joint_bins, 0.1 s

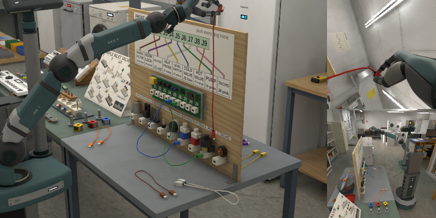R joints -68 31 43 -2 -25, 344 715 746, 58 77 -27, -19 45 87, 5, tips 18 32 124, 19 59 126, 7 45 62. Torso joints 668. Base. Camera 1600 -596 995, -72 61 -33, 64 77 -1

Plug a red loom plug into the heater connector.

128 128 128 128 128 0 128 128 128 128 128 128 128 128 128 128 128 128 128
